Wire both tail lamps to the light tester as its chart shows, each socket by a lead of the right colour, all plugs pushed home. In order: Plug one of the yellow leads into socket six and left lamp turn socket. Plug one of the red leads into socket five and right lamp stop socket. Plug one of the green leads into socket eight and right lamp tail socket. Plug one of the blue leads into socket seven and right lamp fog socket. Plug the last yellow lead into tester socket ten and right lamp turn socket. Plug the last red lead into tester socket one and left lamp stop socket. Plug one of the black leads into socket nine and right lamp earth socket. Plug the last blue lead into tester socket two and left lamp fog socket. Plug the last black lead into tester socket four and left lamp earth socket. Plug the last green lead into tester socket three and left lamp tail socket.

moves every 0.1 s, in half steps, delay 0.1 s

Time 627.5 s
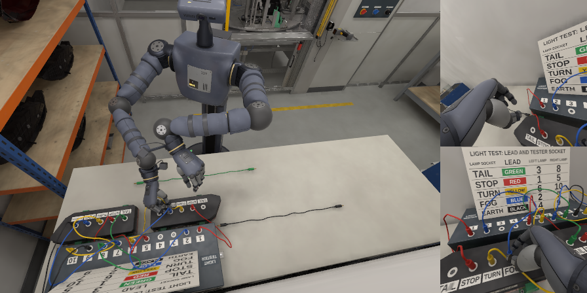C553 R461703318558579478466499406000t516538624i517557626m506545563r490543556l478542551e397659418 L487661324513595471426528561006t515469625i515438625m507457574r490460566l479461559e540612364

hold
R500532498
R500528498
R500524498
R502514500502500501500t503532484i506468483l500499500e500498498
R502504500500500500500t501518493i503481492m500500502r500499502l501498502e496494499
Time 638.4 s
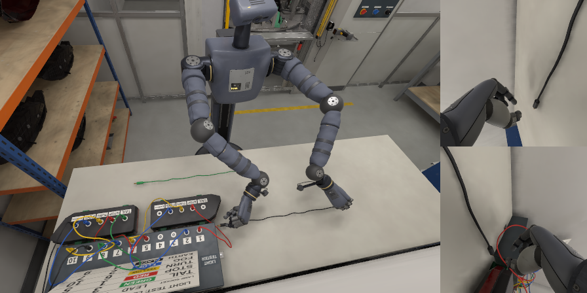C553 R523711310421559484517497402006t515531624i515562626m506543574r490540566l479539559e494643374 L657711334580559512482503598006t515469625i515438625m507457574r490460566l479461559e635639417

R502514501 L500514502
R500528502 L500528502
R501542504 L500542502
R500548502 L500548500
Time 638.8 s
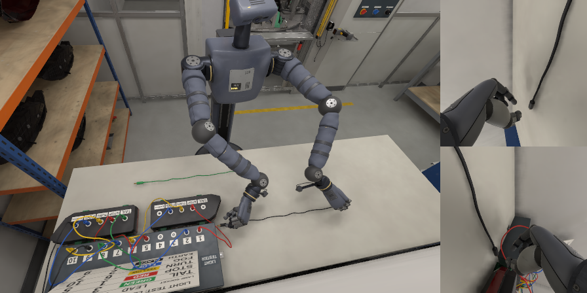C553 R523715310421559484517497402006t515531624i515562626m506543574r490540566l479539559e495645375 L657715334580559513482503598006t515469625i515438625m507457574r490460566l479461559e634641417

R500546502 L498544500
R500536500 L500536500
R500524500500498500500 L500524500
R500514500 L498514500
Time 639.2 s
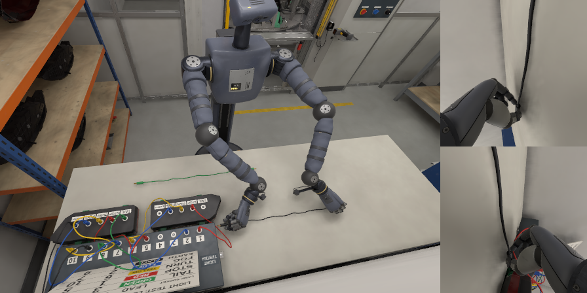C553 R523724310421559484517497402006t515531624i515562626m506543574r490540566l479539559e498652377 L657724334580559513482503598006t515469624i515438625m507457574r490460566l479461559e630648416

hold
R500506500t502500500 Lt502500500
hold
Rt502504500i501495500 Lt502495500i501505500
hold
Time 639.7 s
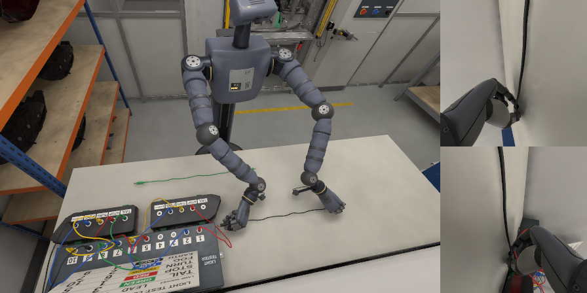C553 R523724310421559484518496402006t514532624i515562626m506543574r490540566l479539559e498653378 L657725334580559512482504598006t513468624i515437626m507457574r490460566l479461559e629649416

Rt502505500i501494500 Lt502495500i501506500
Rt501505500i501492499 Lt501495500i501508500
Rt501500500i501493499 Lt502497499i501505498
Rt501504498i501492497 Lt502492497i502509496m500500498r500500499l500500499
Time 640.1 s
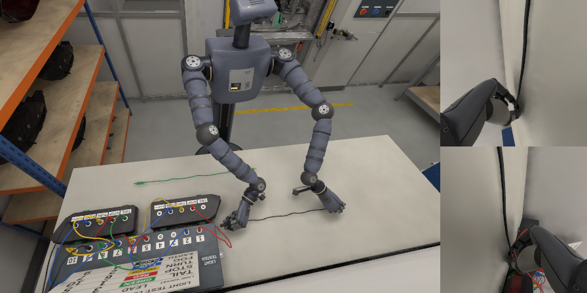C553 R523724310421559483518496402002t514535625i515560627m506543574r490540566l479539559e498653378 L657724334580559512482504598001t514465625i515440627m507457574r490460566l479461559e629649416

Rt502509497i502488496m500500497r500500497l500501498 Lt502488495i502514494m500500497r500500497l500500497
R499508502t503514496i503485494l501500497 Lt502487496i502515495m500500497l501500497
Rt502512496m500500497r500500497l501501497 Lm500500497r500500497
Rt502512496i503484494m500500497r500500497l501501498 Lm500500497r500500497l501499498
